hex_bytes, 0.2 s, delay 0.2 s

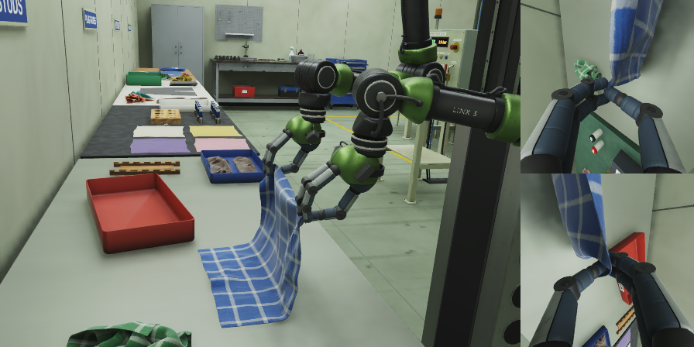R 37 292 1014, -64 75 -17, -73 -66 -15, 0, tips 0 -7 145, 12 2 146, -12 3 148. L 95 292 741, -66 74 -7, 73 67 16, 0, tips 0 4 142, 12 -7 145, -12 -1 143. Base. Camera 1316, 1 29 96, 100 -4 0

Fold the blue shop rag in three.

8006C980C8967FC801FFF80080080080080080080080080080893780B7618007F4FFF800800800800800800800800800800800800
